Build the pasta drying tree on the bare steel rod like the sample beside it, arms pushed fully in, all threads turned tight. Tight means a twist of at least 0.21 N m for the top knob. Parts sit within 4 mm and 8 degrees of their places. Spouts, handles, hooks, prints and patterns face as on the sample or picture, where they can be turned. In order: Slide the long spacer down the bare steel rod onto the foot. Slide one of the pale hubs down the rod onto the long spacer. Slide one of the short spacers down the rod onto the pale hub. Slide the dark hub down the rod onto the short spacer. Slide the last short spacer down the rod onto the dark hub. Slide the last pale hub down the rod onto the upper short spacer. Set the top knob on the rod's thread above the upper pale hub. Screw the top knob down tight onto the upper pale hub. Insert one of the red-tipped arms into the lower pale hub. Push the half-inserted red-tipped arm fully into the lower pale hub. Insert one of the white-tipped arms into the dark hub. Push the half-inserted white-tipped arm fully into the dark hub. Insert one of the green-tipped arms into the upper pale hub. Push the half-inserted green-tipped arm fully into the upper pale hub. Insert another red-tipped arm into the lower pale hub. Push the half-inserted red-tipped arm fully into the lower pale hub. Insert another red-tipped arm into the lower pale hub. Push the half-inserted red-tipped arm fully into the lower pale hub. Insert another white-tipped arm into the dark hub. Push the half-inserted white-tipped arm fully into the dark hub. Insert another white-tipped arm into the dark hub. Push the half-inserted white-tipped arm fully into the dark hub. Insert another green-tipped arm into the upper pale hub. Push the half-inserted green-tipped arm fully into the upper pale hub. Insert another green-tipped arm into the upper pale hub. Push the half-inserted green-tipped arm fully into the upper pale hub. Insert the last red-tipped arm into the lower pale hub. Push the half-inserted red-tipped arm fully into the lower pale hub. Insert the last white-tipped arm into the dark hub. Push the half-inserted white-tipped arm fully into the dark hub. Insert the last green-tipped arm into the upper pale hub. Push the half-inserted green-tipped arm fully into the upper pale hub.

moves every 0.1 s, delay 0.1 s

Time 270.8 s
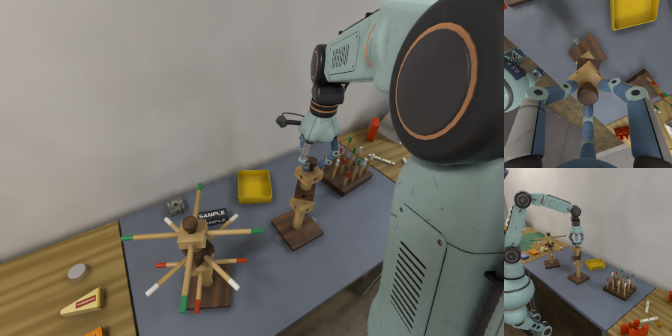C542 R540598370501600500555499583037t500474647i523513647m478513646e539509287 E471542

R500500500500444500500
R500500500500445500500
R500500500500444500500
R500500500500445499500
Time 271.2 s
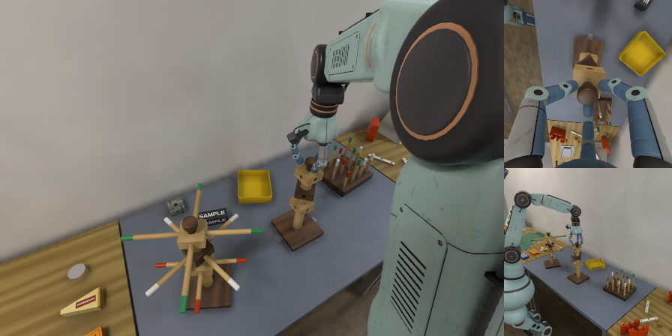C542 R540598370500600501476500597037t500474647i523513647m478513646e539509287 E471542

R500500500500444499500
R500500500499445500500
R500500500499445500500
R500500500500445500500
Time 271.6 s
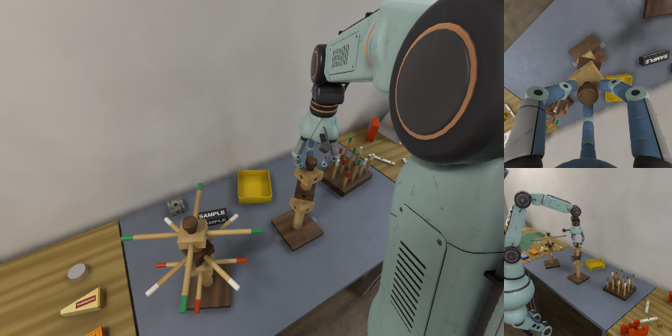C542 R540598370500600500412500547037t500474647i523513647m478513646e539509287 E471542

R500500500500445500500
R500500500500445499500
R500500500500445499500
R500500500500444500500
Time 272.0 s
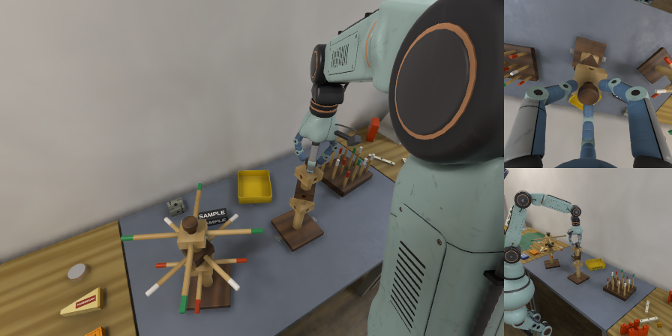C542 R540598370501600500406501467037t500474647i523513647m478513646e539509287 E471542

R500500500500445500500
R500500500500444500500
R500500500500448500500
R500500500500468500500
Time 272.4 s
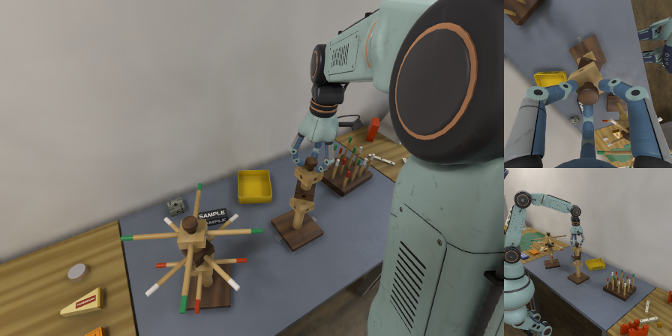C542 R540598370501600500460501408037t500474647i523513647m478513646e539509287 E471542

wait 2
R500500500500500500500
hold
Rt500506500i494497500m504497500
R500500500500501500500t500512500i489494500m509494500
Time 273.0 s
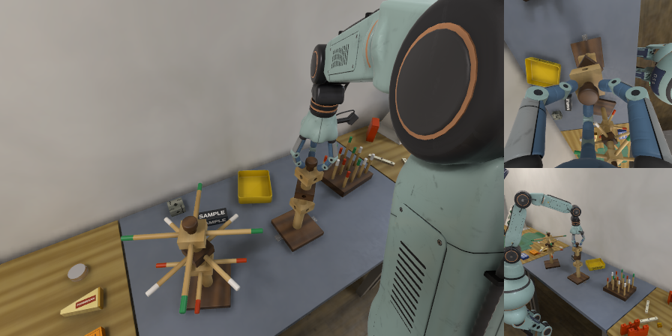C542 R540598370501600500478500402036t500474647i523513647m478513646e539509287 E471542

R500501499500503500500t500512500i489494500m510494500
R500501499500504500500t500501499i497498498m501499499
R500502499499508500500t500505496i491495495m506496496
R500502499499526500500t500511494i486492492m512493493
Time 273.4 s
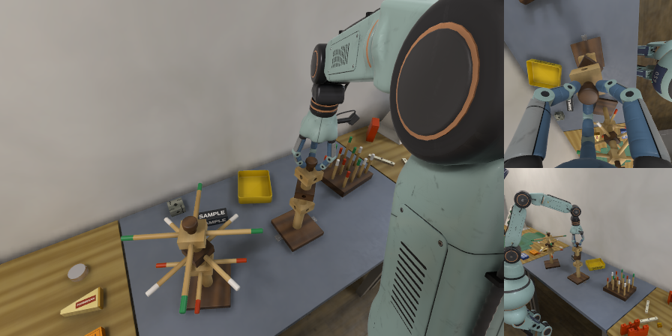C542 R540598370501600500474501404028t500478648i520511648m480511647e539509286 E471542

R500501500500545500500t500514494i483491491m515492492
R500500500500553500500
R500500500500555500500
R500500500500556500500
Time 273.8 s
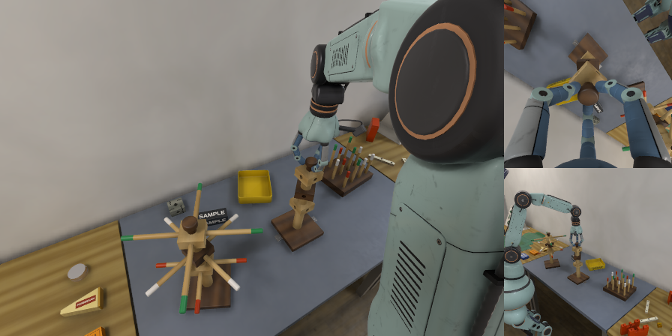C542 R540598370501600500420500439026t500479647i519510647m481511646e539509287 E471542

R500500500500555500500
R500500500500556500500
R499500500500556500500
R499500500500556500500
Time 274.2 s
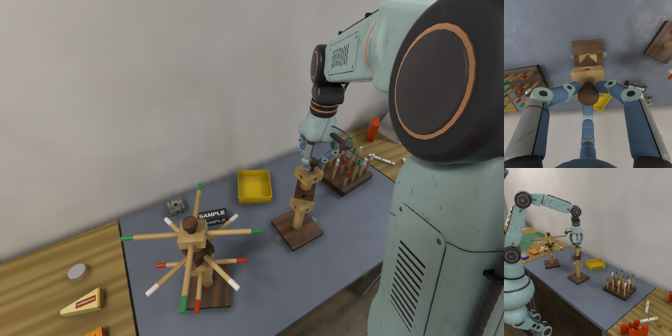C542 R540598370501600500402501518026t500479647i519510647m481511646e539509287 E471542

R500500500500555500500
R500500500501555500500
R500500500501555500500
R500500500500555500500
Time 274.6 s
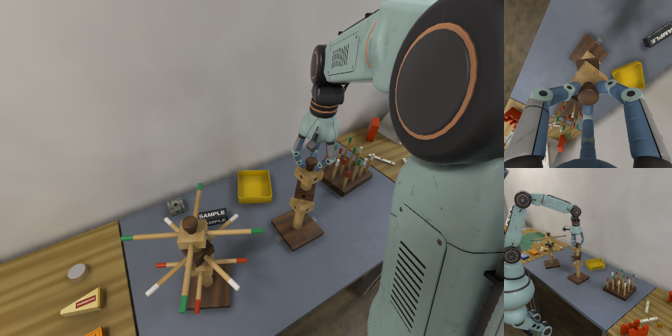C542 R540598370501600500447500585026t500479647i519510647m481511646e539509287 E471542

R500500500500556500500
R500500500500555500500
R500500500500555500500
R500500501500555500500
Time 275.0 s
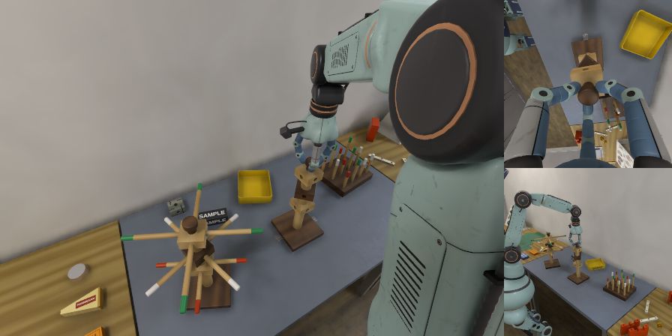C542 R540598370501600500527500596026t500479647i519510647m481511646e539509287 E471542

R500500500501555500500
R500500500501556500500
R500500500500556500500
R500499500500556500500
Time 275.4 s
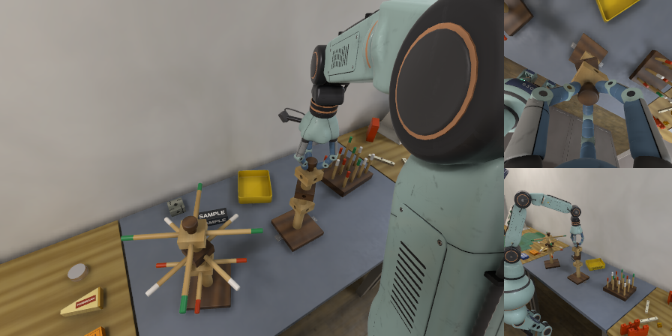C542 R540598370500600500589500546026t500479647i519510647m481511646e539509287 E471542

R500499500500556500500
R501500500500555500500
R501500500500555500500
R500499500500556499500
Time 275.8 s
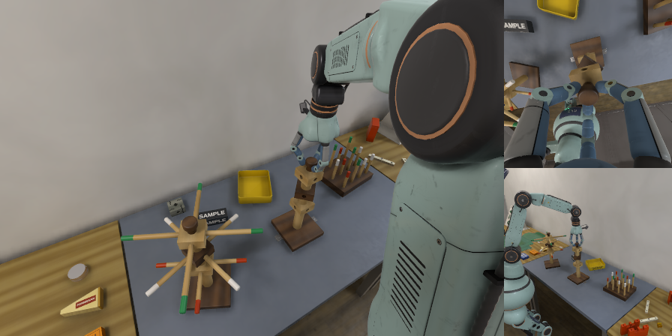C542 R540598370500600500594500466026t500479647i519510647m481511646e539509287 E471542

R500499500500556499500
R500499500500556500500
R500499499500552500500
R500499499500533500500
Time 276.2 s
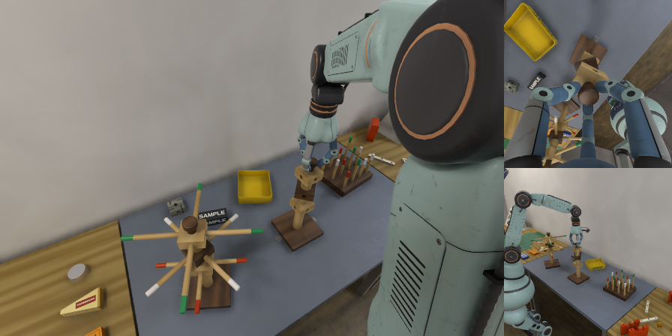C542 R540598370501600500538500408026t500479647i519510647m481511646e539509287 E471542

hold
hold
hold
R500500500500499500500t500506497i492496496m507496497
R500500500500498500500t500499500i499500500m501500500
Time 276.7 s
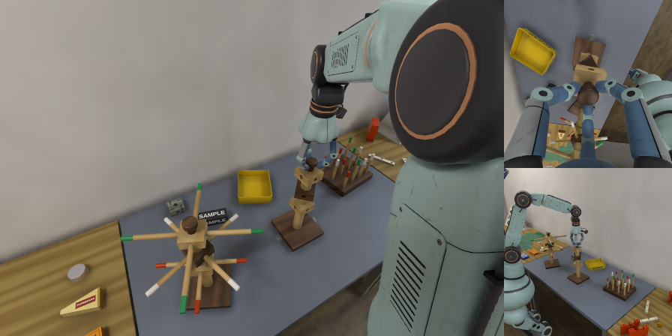C542 R540598370501600500520500402026t500479647i519510647m481511646e539509287 E471542

R500500499500497500500t500498500i502501500m498501500
R500500500500492500500t500496500i503502500m497502500
R500501500500474500500t500496500i504502500m497502500
R500501500500456500500m497502500
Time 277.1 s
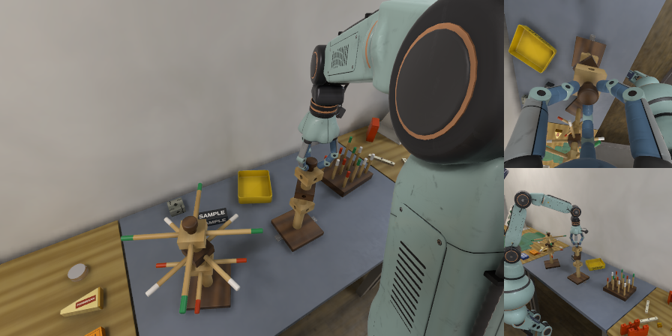C542 R540598370501600500526500403032t500476647i521512647m479512646e539509287 E471542

R500500500500447500500m499501500
R500500500500445500500i500500499
R500500500500444500500
R500500500500444500500
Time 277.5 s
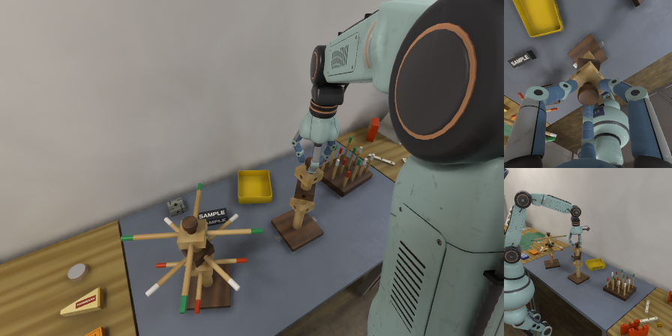C542 R540598370501600500584499446037t500473647i524513647m477513647e539509287 E471542

R500500500500444500500
R500500500500444500500
R500500500499445500500
R500500500499445500500
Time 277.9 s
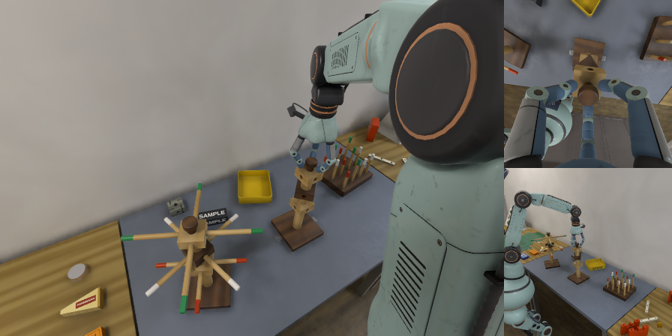C542 R540598370501600500597499526037t500473647i523513646m477513647e539509287 E471542

R500500500500445500500
R500500500500444500500
R500500500500444500500
R500500500500444500500
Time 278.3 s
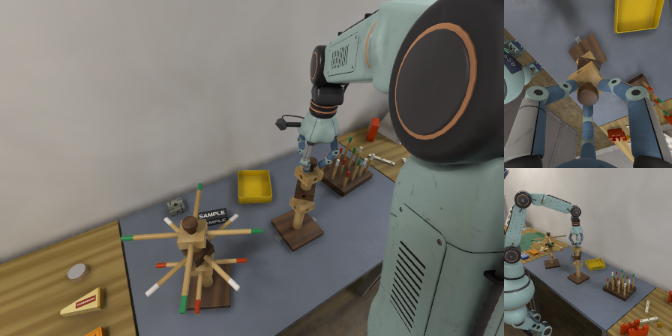C542 R540598370501600500547500588037t500473647i523513646m477513647e539509287 E471542

R500500500500445500500
R500500500500445500500
R500500500500444500500
R500500500499444500500
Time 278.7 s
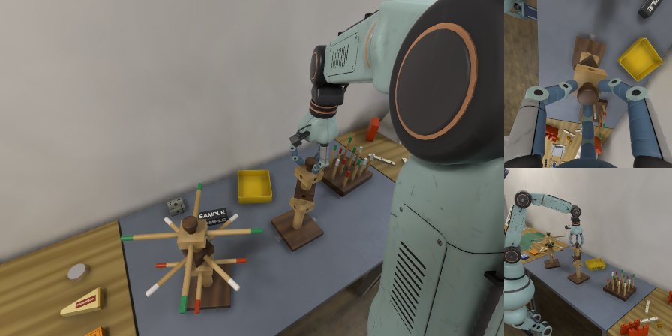C542 R539598370500600500466500594037t500473647i523513646m477513647e539509287 E471542

R500500500499445499500
R500500500500445500500
R500500500500444500500
R501500500500444500500
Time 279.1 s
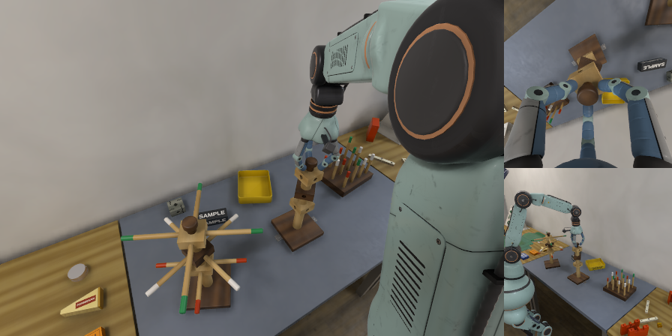C542 R540598370501600500408501539037t500473647i523513646m477513647e539509287 E471542

R500500500500445500500
R500500500500444500500
R500500500500444500500
R500500500500445500500
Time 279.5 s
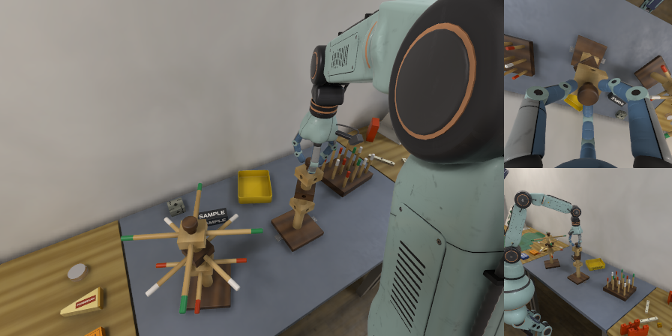C542 R540598370501600500410501457037t500473647i523513646m477513647e539509287 E471542

R500500500500445500500
R500500500500448500500
R500500500500467500500
hold
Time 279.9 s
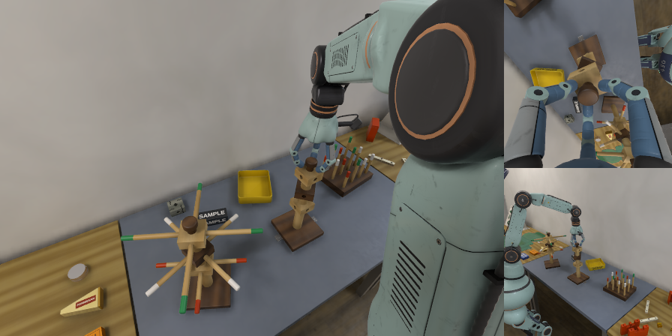C542 R540598370501600500468500405037t500473647i523513646m477513647e539509287 E471542

R500500500500498500500
hold
hold
R500499500500502500500t500507500i495498500m505497500
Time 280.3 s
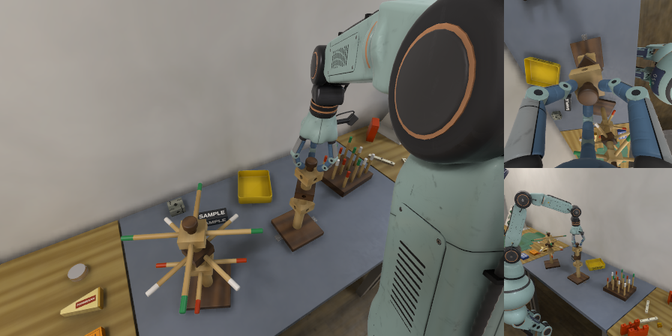C542 R540598370501600500479500402037t500473647i523513646m477513647e539509287 E471542

R500499500500503500500t500513500i490495500m510494500
R500499500500504500500t500513499i490494500m510494500
R500500499500508500500t500503498i499499499m502499499
R500501499500526500500t500506495i493496495m507495495
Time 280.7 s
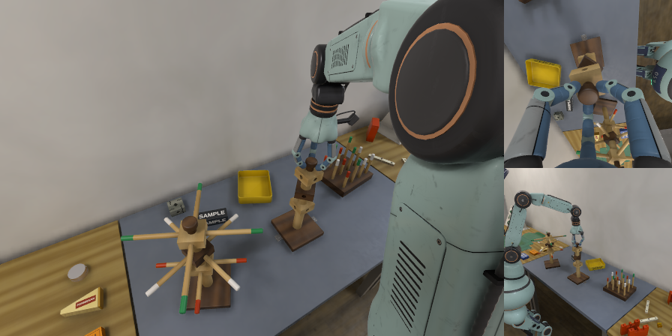C542 R540598370501600500475500403028t500479649i520511648m481512648e539509287 E471542

R500501499500545500500t500511494i487493492m513492492
R500500499500553500500t500515494i484492492m515490492
R500500500500555500500t500514494
R500500500500555500500
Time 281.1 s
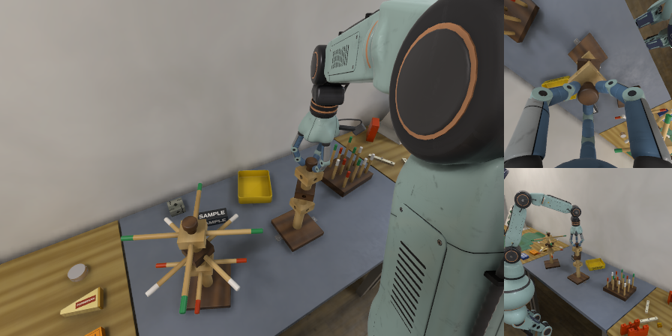C542 R540598370501600500427500432027t500479647i519510646m482511647e539509287 E471542

R500499499500556500500
R500499500500556500500
R499500500500555500500
R499499500500556500500
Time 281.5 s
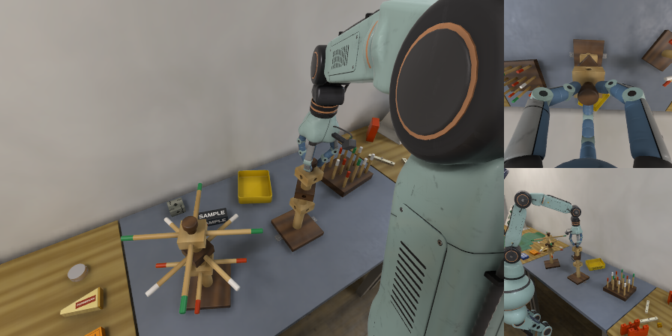C542 R540598370501600500400501508026t500479647i519511646m482511647e539509287 E471542

R500499500500556500500
R500499500500556500500
R500499500500555500500
R500499500500555500500
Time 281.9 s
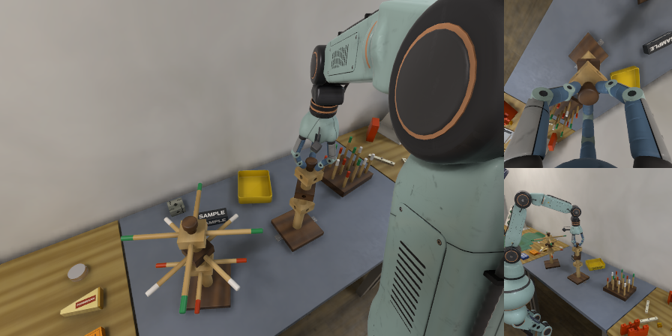C542 R540598370501600500439501579026t500479647i519510646m481511647e539509287 E471542

R500499500501555500500
R500499500501556500500
R500499500500555500500
R500499500500556500500
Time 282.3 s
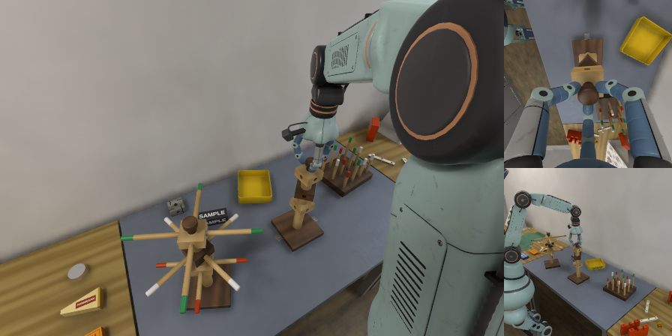C542 R540598370501600500516500599026t500479647i519510646m482511647e539509287 E471542

R500499500500555500500
R500499500501555500500
R500499500501555500500
R500499500500555500500
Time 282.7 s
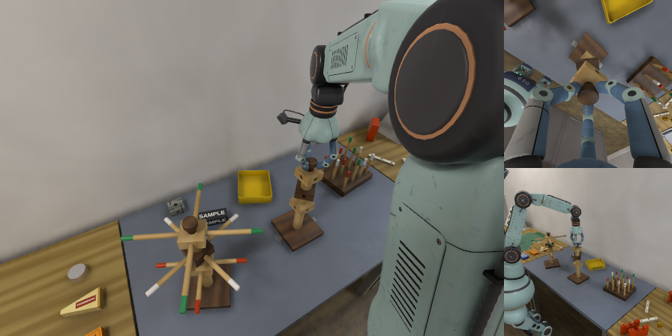C542 R540598370501600500584499554026t500479647i519510646m482511647e539509287 E471542

R500499500500556500500
R501499500500555500500
R501499500501556500500
R500499500501556500500i485493493m514489492
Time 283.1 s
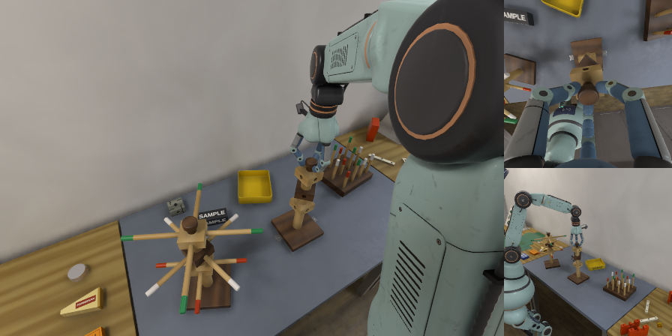C542 R540598370501600500597499475026t500479647i519510646m482511647e539509287 E471542

R500499499500556500500
R500499499500556500500
R500499500500552500500
R500499499500532500500
